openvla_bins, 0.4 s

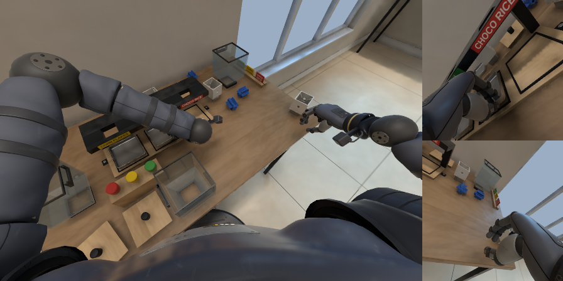R 348 -54 566, -8 30 95, -31 -91 26, 16, tips 15 31 124, 24 63 125, 7 62 125, -10 40 66, -22 39 59. L -144 -23 631, -32 47 83, 58 78 -22, 0, tips 14 -41 123, 24 -53 125, 6 -53 125, -10 -43 56, -21 -38 54. Base. Camera 1306, 0 -52 -85

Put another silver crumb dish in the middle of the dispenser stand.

128 128 128 128 128 128 43 128 128 128 128 128 128 128 128 128 128 128 128 128 128 128 121 129 130 128 128 128 0 128 128 128 128 128 128 128 128 128 128 128 128 128 128 128 128 128 128
